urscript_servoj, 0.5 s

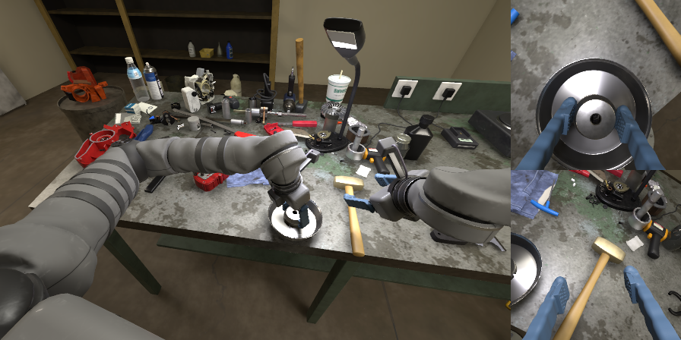R joints 129 36 -132 137 -151 63 50, 515 -108 145, 68 20 -71, 62 -67 41, 75. L joints 71 33 -75 122 -150 109 11, 466 43 46, 25 -19 -95, -61 -79 0, 52. Camera 98 28 532, 69 25 -68, 34 -94 0
servoj([2.2562, 0.6241, -2.3094, 2.3883, -2.6313, 1.0981, 0.8782]) # right
rq_move(101) # right
servoj([1.2449, 0.5711, -1.3086, 2.1242, -2.6098, 1.9051, 0.2000]) # left
rq_move(148) # left

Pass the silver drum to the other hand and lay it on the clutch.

servoj([1.2436, 0.5711, -1.3091, 2.1233, -2.6112, 1.9034, 0.2000]) # left
rq_move(111) # left
